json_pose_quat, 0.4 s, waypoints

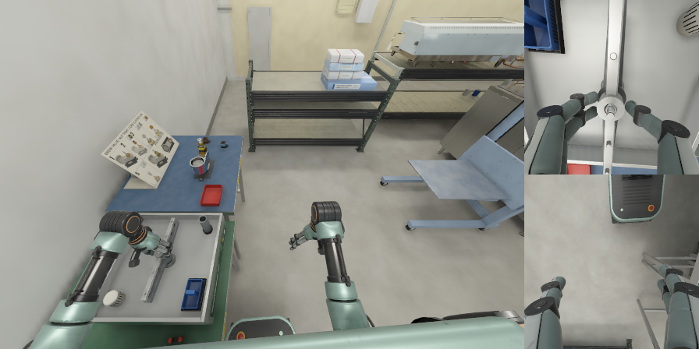R 396 -214 954, 0 0 -100, 0 100 0, 126, tips 0 -75 146, 12 74 147, -12 74 147. L 396 366 965, 0 -3 -100, 7 100 -3, 36, tips 0 28 145, 12 -26 147, -12 -26 147. Base. Camera 132 -4 1661, 67 -5 -74, -7 -100 0
{"right": {"position": [0.396, -0.214, 0.954], "rotation": [0.001, 0.000, -1.000, 0.001], "gripper": 0.126, "thumb": [0.000, -0.075, 0.146], "index": [0.012, 0.074, 0.147], "middle": [-0.012, 0.074, 0.147]}, "left": {"position": [0.396, 0.366, 0.965], "rotation": [0.001, 0.033, 0.999, -0.014], "gripper": 0.036, "thumb": [0.000, 0.028, 0.145], "index": [0.012, -0.026, 0.147], "middle": [-0.012, -0.026, 0.147]}, "base": [0.000, 0.000, 0.000]}

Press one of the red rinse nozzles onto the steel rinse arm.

{"right": {"position": [0.395, -0.214, 0.954]}, "left": {"gripper": 0.047, "thumb": [0.000, 0.032, 0.146], "index": [0.012, -0.031, 0.146], "middle": [-0.012, -0.032, 0.147]}}
